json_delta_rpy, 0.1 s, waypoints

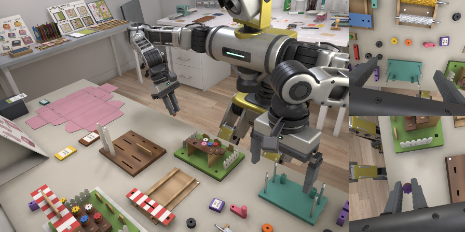R 285 -148 106, -7 33 -94, 98 19 0, 18. L 380 344 197, 0 0 -100, 0 -100 0, 110. Base. Camera 770 544 617, -48 -69 -54, -77 63 -12

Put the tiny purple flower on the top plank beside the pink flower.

{"right": {"position": {"x": 16.2, "y": 45.6, "z": 7.5}, "rotation": {"roll": 0.1, "pitch": -0.1, "yaw": -24.3}, "grip": 0.00}, "left": {"position": {"x": 0.1, "y": 0.0, "z": 0.2}}, "base": {"forward": -0.4, "left": 0.0, "turn_left": 0.0}}
